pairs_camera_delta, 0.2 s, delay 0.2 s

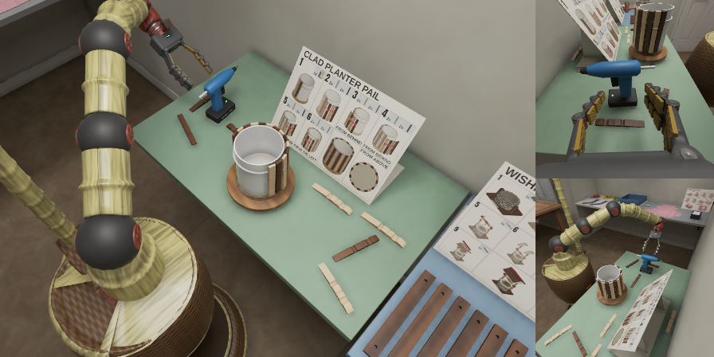R -232 -340 1270, 66 74 13, -63 64 -43, 80. Base. Camera 1001, 0 -55 -83

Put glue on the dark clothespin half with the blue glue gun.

position x=+4 y=-5 z=+2 rotation rx=-0.7 ry=+0.8 rz=-1.4 | base forward=+0 left=+0 turn_left=+0.0
